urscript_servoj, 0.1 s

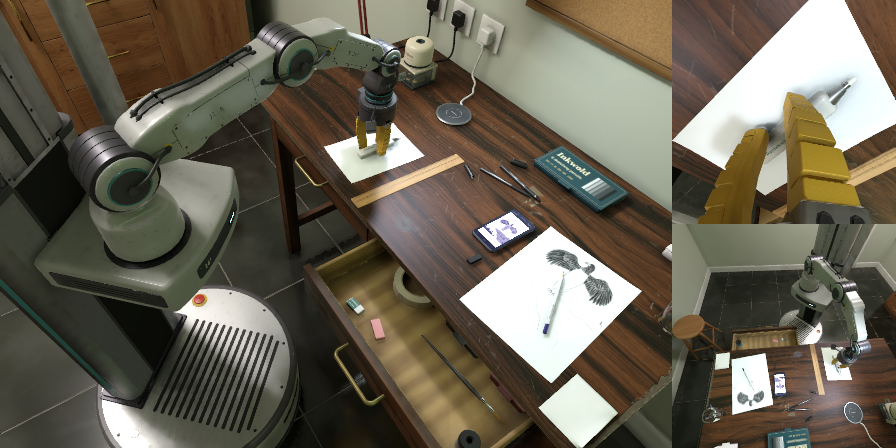R joints -54 73 47 60 -51, 399 471 121, 0 0 -100, 97 26 0, 33. Torso joints 446. Camera 507 -424 891, -14 62 -77, 97 23 0
servoj([-0.9449, 1.2758, 0.8157, 1.0516, -0.8870])
rq_move(171)
set_torso([0.446])

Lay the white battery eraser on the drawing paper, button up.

servoj([-0.9449, 1.2779, 0.8125, 1.0530, -0.8871])
rq_move(108)
